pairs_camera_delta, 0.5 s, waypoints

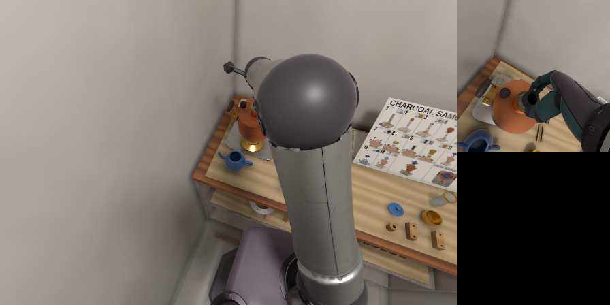R 112 -189 773, -2 52 86, 45 -76 47, 35, tips 15 20 124, 24 70 126, 6 71 125, -10 43 56, -22 42 51. Base. Camera 858, 0 -51 -86

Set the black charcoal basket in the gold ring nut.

position x=+0 y=+2 z=+4 rotation rx=+0.1 ry=+0.0 rz=+0.0 grip=+4 thumb thumb_x=+0 thumb_y=-4 thumb_z=+0 index index_x=-1 index_y=+3 index_z=+0 middle middle_x=+0 middle_y=+3 middle_z=+0 ring ring_x=+0 ring_y=+0 ring_z=+0 little little_x=+0 little_y=+0 little_z=+0 | base forward=+0 left=+0 turn_left=+0.0
